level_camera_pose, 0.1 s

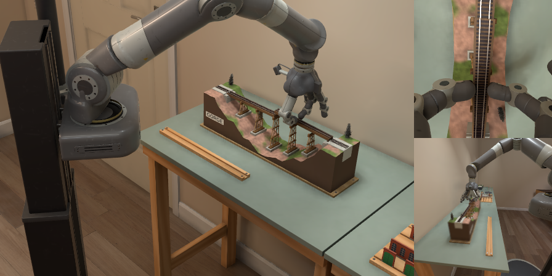R 282 895 1565, 0 100 5, 72 -4 69, 14, tips 0 -22 158, 30 94 176, 0 16 160, -30 95 176. Base. Camera 1048, 0 52 85, 100 -1 0
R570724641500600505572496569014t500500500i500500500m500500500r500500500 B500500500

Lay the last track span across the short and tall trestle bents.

R570725641500600505572496569000t500506497m500491495r500501500
